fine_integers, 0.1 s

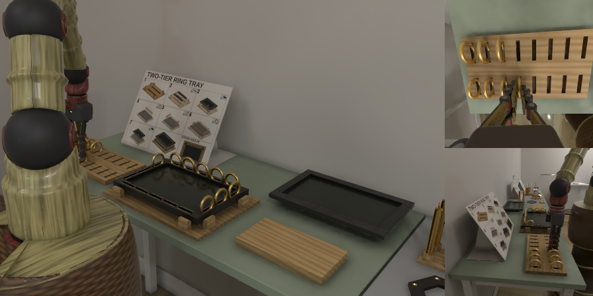R 395 519 38, 0 5 -100, 7 -100 -5, 7. Base. Camera -325 -807 635, 68 63 -37, 69 -73 2
39527,51896,3826,-30874,-1013,17,706,0,0,0

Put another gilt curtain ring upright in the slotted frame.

39586,51903,7151,-30866,-1011,9,24,-2,-2,0
